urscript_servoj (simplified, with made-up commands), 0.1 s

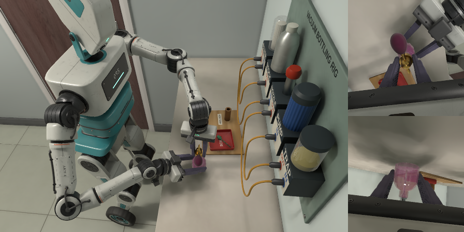R joints 14 47 -44 115 -150 29 -165, 504 -97 30, 67 57 -48, -65 76 0, 60. L joints 88 -12 -89 52 88 -90 154, 503 -99 115, 0 0 -100, -100 -2 0, 34. Torso joints 378. Base. Camera 641 -683 1012, -25 62 -74, 95 29 -8
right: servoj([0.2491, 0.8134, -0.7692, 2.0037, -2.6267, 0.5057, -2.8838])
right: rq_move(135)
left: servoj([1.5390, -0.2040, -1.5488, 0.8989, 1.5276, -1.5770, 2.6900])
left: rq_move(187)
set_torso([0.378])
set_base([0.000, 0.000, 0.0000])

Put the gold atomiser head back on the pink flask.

right: servoj([0.2480, 0.8136, -0.7690, 2.0031, -2.6264, 0.5029, -2.8837])
right: rq_move(164)
left: servoj([1.5222, -0.2095, -1.5553, 0.8892, 1.5162, -1.5628, 2.6858])
left: rq_move(212)
set_base([0.000, 0.000, 0.0002])
